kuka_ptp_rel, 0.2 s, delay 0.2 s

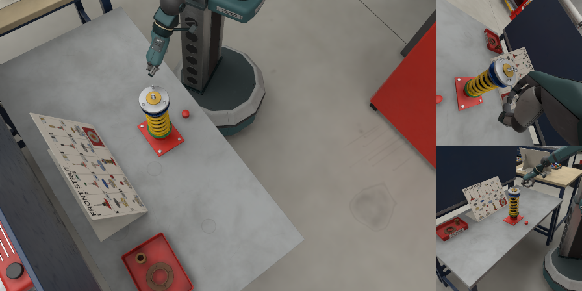R joints 101 12 112 18 -20, -42 -528 294, -21 -2 -98, 8 -100 0, 6, tips 18 31 106, 18 61 108, 6 45 64. Torso joints 576. Base. Camera 398 -1130 1372, -11 37 -92, 91 41 6

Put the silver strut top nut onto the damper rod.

PTP_REL {A1 -1.85, A2 5.53, A3 -8.20, A4 2.92, A5 -0.18}
GRIP(0.0)
